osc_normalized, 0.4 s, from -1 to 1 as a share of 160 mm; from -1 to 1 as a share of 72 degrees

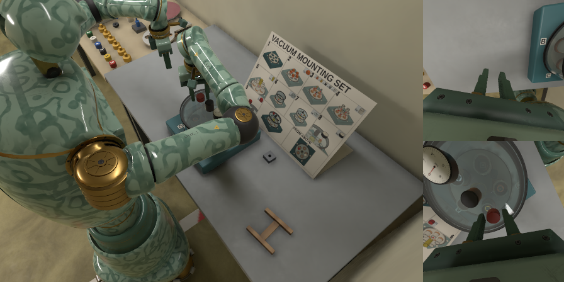R 438 14 155, 1 0 -100, -90 44 -1, 38. L 430 225 165, 1 0 -100, -33 -95 -1, 23. Base. Camera 122 -597 842, 29 51 -81, 83 -56 -6

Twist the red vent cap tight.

[-0.004, 0.001, 0.055, 0.000, 0.000, 0.000, 0.31, 0.000, 0.000, 0.000, 0.000, 0.000, 0.000, 0.58, 0.000, 0.000, 0.000]
